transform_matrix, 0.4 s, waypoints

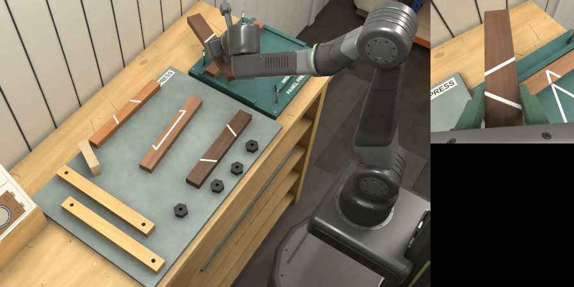R 607 -44 127, 61 -33 -72, -48 -88 0, 42. Base. Camera -26 854 1175, 34 -48 -81, -82 -58 0
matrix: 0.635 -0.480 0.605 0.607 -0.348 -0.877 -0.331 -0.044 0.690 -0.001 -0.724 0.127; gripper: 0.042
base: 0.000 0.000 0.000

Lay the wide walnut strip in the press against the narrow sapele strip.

matrix: 0.365 -0.864 0.348 0.584 -0.627 -0.504 -0.594 -0.092 0.688 -0.001 -0.726 0.127; gripper: 0.031
